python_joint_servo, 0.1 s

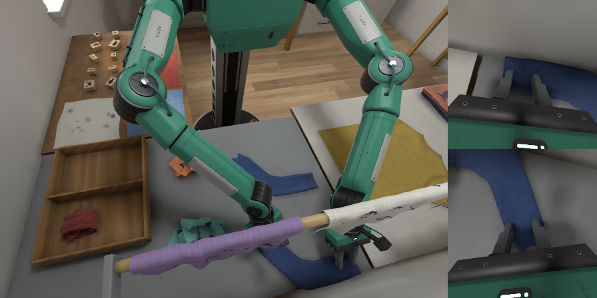R joints 84 20 -117 69 -104 37 -143, 773 -108 18, 43 18 -88, 41 -91 1, 35. L joints 79 7 -116 43 -118 36 -116, 877 102 18, 64 0 -77, 1 -100 1, 34. Torso joints 651. Base. Camera 826 -283 719, -50 15 -85, 24 97 3
right.servo_j([1.468, 0.357, -2.042, 1.199, -1.813, 0.643, -2.502])
right.gripper.move(0.035)
left.servo_j([1.373, 0.124, -2.024, 0.758, -2.052, 0.626, -2.025])
left.gripper.move(0.034)
torso.move(0.651)
base.move(0.000, 0.000, 0.000)

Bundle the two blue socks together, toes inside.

right.servo_j([1.461, 0.353, -2.040, 1.186, -1.806, 0.640, -2.510])
left.servo_j([1.363, 0.116, -2.022, 0.736, -2.043, 0.619, -2.041])
